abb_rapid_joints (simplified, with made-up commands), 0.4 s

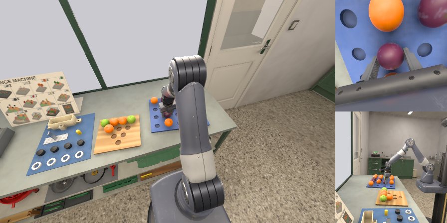R joints 4 47 85 1 43 -9, 556 -31 33, 9 1 -100, 7 -100 0, 56. Torso joints 530. Base. Camera 17 130 703, 63 -19 -75, -29 -96 0
MoveAbsJ [3.9,47.3,84.9,1.2,42.7,-9.0], v10, fine, tool0;
g_MoveTo 56.4;
Set_torso [530.1];
Set_base [0.0,0.0,0.0];

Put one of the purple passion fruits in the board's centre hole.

MoveAbsJ [3.9,47.3,85.0,1.1,42.7,-9.0], v10, fine, tool0;
g_MoveTo 49.5;
Set_base [-0.1,0.2,0.0];
